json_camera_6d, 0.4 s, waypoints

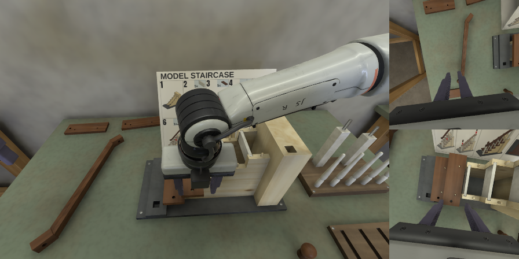R 6 146 431, -1 62 78, 100 -4 5, 68. L -410 60 368, 0 70 72, 100 -6 6, 22. Base. Head -5 42. Camera 1236, 0 -74 -67
{"right": {"position": [0.006, 0.146, 0.431], "rotation": [-0.059, -0.782, 0.620, 0.998, -0.039, 0.046], "gripper": 0.068}, "left": {"position": [-0.410, 0.060, 0.368], "rotation": [-0.082, -0.713, 0.696, 0.997, -0.057, 0.060], "gripper": 0.022}, "base": [0.000, 0.000, 0.000], "head": [-0.082, 0.733]}

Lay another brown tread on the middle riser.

{"right": {"position": [0.098, 0.139, 0.369], "rotation": [-0.047, -0.778, 0.627, 0.999, -0.029, 0.039], "gripper": 0.068}, "left": {"position": [-0.431, 0.008, 0.478], "rotation": [-0.086, -0.874, 0.478, 0.996, -0.061, 0.067], "gripper": 0.050}, "base": [0.000, 0.000, 0.000], "head": [-0.082, 0.733]}
